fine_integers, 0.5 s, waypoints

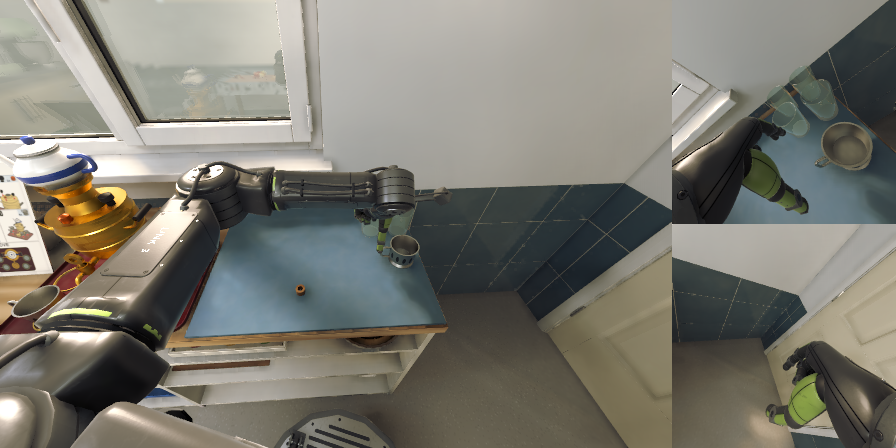R 341 -442 302, -1 -1 -100, 88 -48 0, 38, tips 15 10 124, 15 84 125, 6 43 74, -10 40 66, -22 39 60. L 534 25 126, -1 1 -100, -95 -32 0, 96, tips 15 10 124, 24 -102 126, 6 -104 125, -10 -40 66, -21 -40 59. Base. Head 14 43. Camera 102 18 543, 71 18 -68, 25 -97 0
34111,-44247,30192,27035,15946,-175,3790,1545,1044,12402,1516,8352,12524,635,4317,7444,-989,4042,6606,-2158,3931,5982,53385,2459,12559,-25490,18289,185,9600,1487,1002,12365,2375,-10180,12563,643,-10360,12544,-976,-4044,6612,-2093,-3950,5901,0,0,0,2491,7488

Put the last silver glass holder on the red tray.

34105,-44258,30203,27032,15953,-164,3813,1543,1054,12403,1545,8323,12524,636,4318,7455,-992,4049,6558,-2137,3932,5993,55944,-5632,9839,-27245,15680,141,9600,1507,986,12324,2397,-10295,12544,640,-10379,12542,-979,-4040,6584,-2148,-3949,5836,1,-2,-2,2476,7488
